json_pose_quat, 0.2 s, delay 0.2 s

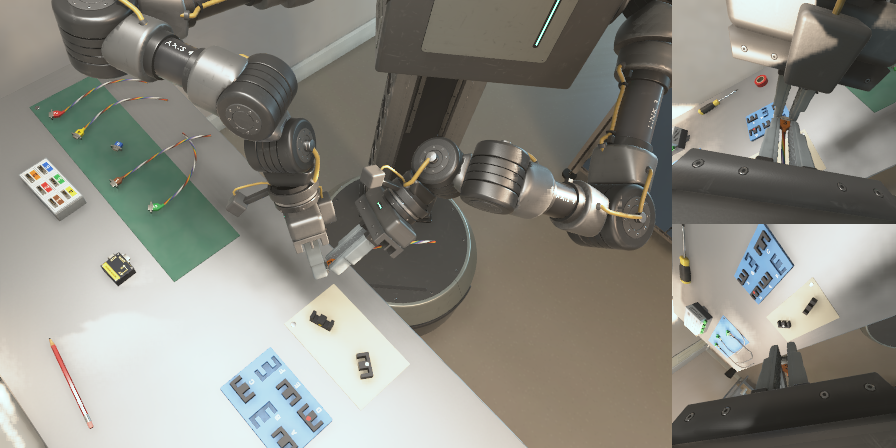R 504 -253 1053, 41 30 -86, -85 -22 -48, 11. L 495 -225 1056, 49 -66 -56, -85 -22 -48, 13. Camera 880 -272 1855, -49 5 -87, -5 100 8
{"right": {"position": [0.504, -0.253, 1.053], "rotation": [0.252, -0.778, 0.570, -0.078], "gripper": 0.011}, "left": {"position": [0.495, -0.225, 1.056], "rotation": [0.073, 0.632, -0.619, 0.461], "gripper": 0.013}}

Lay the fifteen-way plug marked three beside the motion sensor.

{"right": {"position": [0.504, -0.252, 1.052], "rotation": [0.253, -0.779, 0.569, -0.077], "gripper": 0.000}, "left": {"position": [0.496, -0.225, 1.055], "gripper": 0.034}}
